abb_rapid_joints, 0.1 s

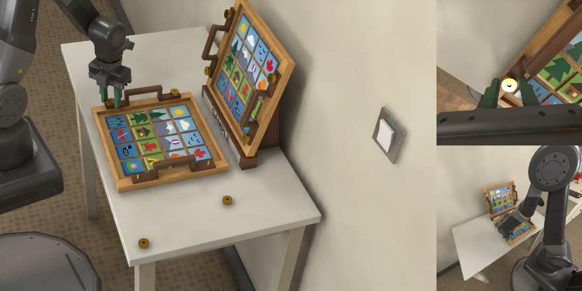R joints -22 32 117 0 31 -10, 388 65 869, 0 0 -100, 54 -84 0, 33. Torso joints 455. Base. Camera -175 -1270 2019, 43 60 -67, 85 -52 8
MoveAbsJ [-22.4,32.2,117.1,0.2,30.5,-10.4], vmax, fine, tool0;
g_MoveTo 33.3;
Set_torso [455.0];
Set_base [0.0,0.0,0.0];

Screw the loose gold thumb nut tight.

MoveAbsJ [-22.4,32.1,117.2,0.3,30.7,-38.9], vmax, fine, tool0;
Set_base [0.0,-0.1,0.0];
